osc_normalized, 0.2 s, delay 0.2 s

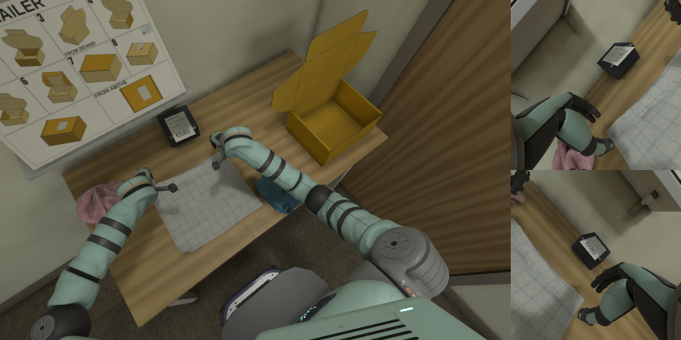R 598 -162 114, 0 0 -100, 100 -2 0, 39, tips 13 14 105, 18 65 106, 3 66 105. L 620 78 115, 0 0 -100, -99 14 0, 40, tips 13 -13 104, 18 -65 105, 3 -66 105. Base. Camera 196 24 897, 32 -28 -91, -60 -80 3

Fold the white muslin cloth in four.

[-0.126, -0.001, 0.034, 0.000, 0.000, 0.000, 0.02, 0.000, 0.000, 0.000, 0.000, 0.000, 0.000, 0.000, 0.000, 0.000, -0.123, 0.024, 0.032, 0.000, 0.000, 0.000, 0.02, 0.000, 0.000, 0.000, 0.000, 0.000, 0.000, 0.000, 0.000, 0.000, 0.000, 0.000, 0.000]
